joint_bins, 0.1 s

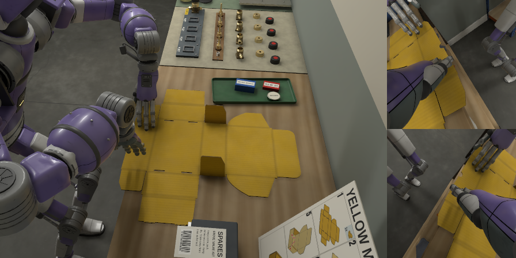R joints 123 57 -99 129 88 -76 -16, 373 -177 79, -1 -49 -87, 3 87 -49, 28, tips 55 104 74, 27 144 97, 4 151 104, -18 145 97. L joints 87 58 -69 127 78 -78 -23, 373 162 27, -1 34 -94, -4 94 34, 30, tips 55 -104 75, 27 -143 96, 4 -154 101, -18 -145 97. Torso joints 367. Base. Camera 603 -723 813, -5 70 -71, 100 9 1

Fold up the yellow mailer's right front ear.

130 139 129 127 129 121 117 76 128 128 128 128 128 128 128 128 128 128 128 128 128 128 128 128 128 128 128 79 128 128 128 128 128 128 128 128 128 128 128 128 128 128 128 128
